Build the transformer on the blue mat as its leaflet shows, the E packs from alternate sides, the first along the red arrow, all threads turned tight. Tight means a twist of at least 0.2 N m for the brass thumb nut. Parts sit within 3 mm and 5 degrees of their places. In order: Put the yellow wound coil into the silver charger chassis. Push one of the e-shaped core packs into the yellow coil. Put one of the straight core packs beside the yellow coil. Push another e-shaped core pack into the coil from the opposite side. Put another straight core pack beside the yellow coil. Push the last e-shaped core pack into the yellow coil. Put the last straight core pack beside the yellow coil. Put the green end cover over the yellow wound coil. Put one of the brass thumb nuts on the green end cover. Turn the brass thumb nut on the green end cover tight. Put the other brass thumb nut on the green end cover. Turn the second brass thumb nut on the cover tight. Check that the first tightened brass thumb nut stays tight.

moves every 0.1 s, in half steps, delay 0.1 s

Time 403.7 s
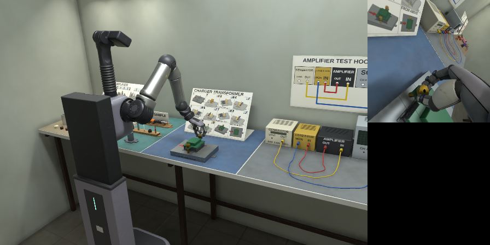C520 R512669656499600500594501465016t512524604i520552605m508553605r491536546e475559632

R499498504500518500500t505535482i496483492m497482490
Rt507531486i497484494m500484492
Rt509534483i497483493m501482491
Rt509536481i497482492m499480489
Ri497481492
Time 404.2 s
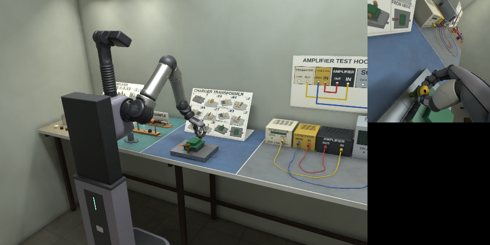C520 R512669657499600500590501456016t511524604i520552605m508554605r491536546e476560632

R499498502501508498500m497480489
R499498497498524499500m502481490
R497498497498530499500
hold
R498498499500512500500t511535481i498480491m505485492
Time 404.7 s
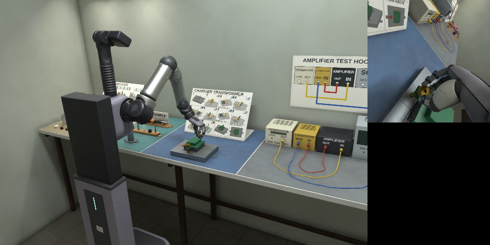C520 R512669657500600500585500447014t508525603i519552605m499551604r491536546e476561633

hold
R498498499
hold
Rt507527489i492485494m500487494
Rt502510497i497495498m500495498
